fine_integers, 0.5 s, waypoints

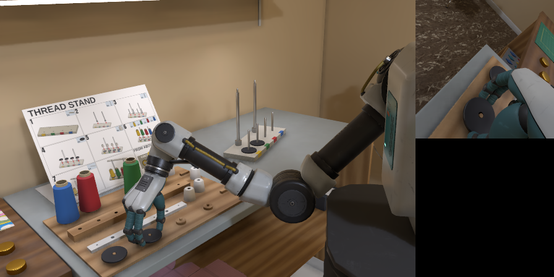R 556 -59 25, 0 0 -100, 34 94 0, 49, tips 16 15 124, 24 79 125, 6 78 125, -10 40 62, -21 40 55. Base. Camera 192 614 523, 28 -90 -34, -96 -28 -5
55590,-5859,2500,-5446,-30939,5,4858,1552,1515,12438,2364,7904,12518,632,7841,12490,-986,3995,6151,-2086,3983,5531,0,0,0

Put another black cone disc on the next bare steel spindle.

55590,-5939,3734,-5713,-30879,-10,3412,1554,3011,12240,2288,7173,12451,634,7016,12317,-983,4095,5769,-2095,4010,5260,6,11,2
